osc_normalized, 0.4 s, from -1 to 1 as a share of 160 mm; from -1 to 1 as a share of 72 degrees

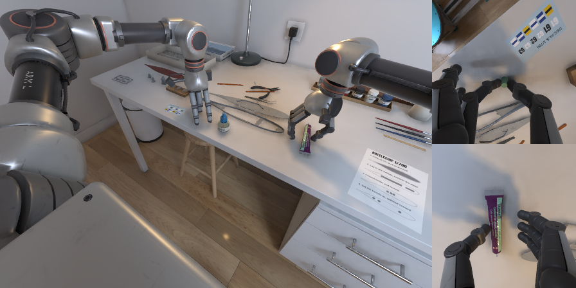R 630 73 29, -6 11 -99, -31 94 13, 49, tips 0 -34 145, 23 32 147, 0 32 147, -23 33 147. L 558 438 22, 0 0 -100, 62 79 0, 7, tips 0 14 144, 23 -80 144, 0 -11 147, -23 -79 144. Camera 116 47 426, 57 40 -71, 57 -82 0

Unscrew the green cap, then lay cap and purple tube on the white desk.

[-0.017, -0.007, 0.219, 0.000, 0.000, 0.000, -0.34, 0.000, -0.122, 0.000, 0.000, 0.123, 0.000, 0.000, 0.124, -0.002, 0.000, 0.118, 0.000, 0.000, 0.000, 0.000, 0.000, 0.000, 0.000, 0.84, 0.000, 0.035, 0.010, 0.000, 0.008, 0.008, 0.000, -0.058, 0.017, 0.000, 0.009, 0.008]
